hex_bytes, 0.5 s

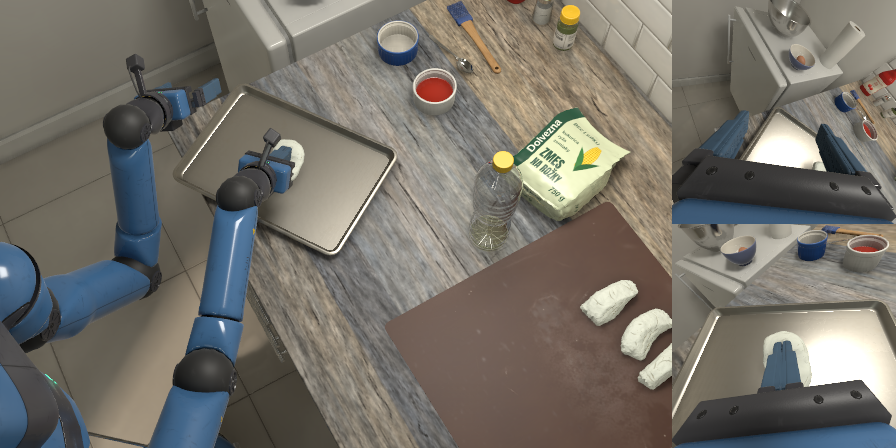R -195 1419 897, 26 60 76, 95 0 -32, 0. L -361 1303 978, 30 58 76, 95 -28 -16, 94. Camera 1487, -6 88 46, 100 7 0

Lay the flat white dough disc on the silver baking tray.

6CE7B494386080D7AFFF8800800800800800800000
